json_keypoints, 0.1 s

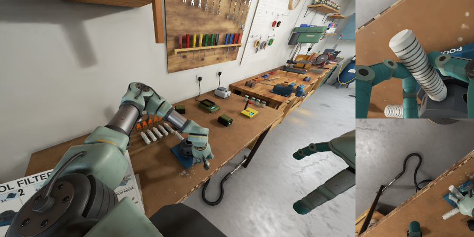R 366 -116 374, 0 0 -100, 0 100 0, 142, tips 0 -82 147, 71 41 147, -71 41 147. L 493 189 69, 31 -6 -95, -91 27 -31, 17, tips 0 25 146, 5 -11 139, -5 -11 140. Base. Head 38 36. Camera 96 54 631, 64 50 -59, 61 -79 0
{"right": {"points": [366.0, -116.4, 494.0, 365.4, -197.4, 373.9, 365.7, -35.3, 374.0], "thumb": [0.0, -81.8, 146.7], "index": [70.7, 40.8, 146.7], "middle": [-70.7, 40.8, 146.7]}, "left": {"points": [456.6, 196.3, 183.0, 476.5, 194.3, 63.2, 510.4, 184.3, 74.8], "thumb": [0.0, 25.3, 145.5], "index": [5.0, -11.2, 139.4], "middle": [-5.0, -11.1, 139.8]}, "base": [0.0, 0.0, 0.000], "head": [0.661, 0.630]}

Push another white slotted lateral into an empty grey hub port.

{"left": {"points": [457.6, 202.7, 182.8, 477.7, 202.1, 63.0, 511.4, 191.9, 74.4], "thumb": [0.0, -10.0, 124.8], "index": [-17.1, 9.8, 117.3], "middle": [17.9, 9.8, 116.8]}, "base": [0.1, 0.0, 0.000]}
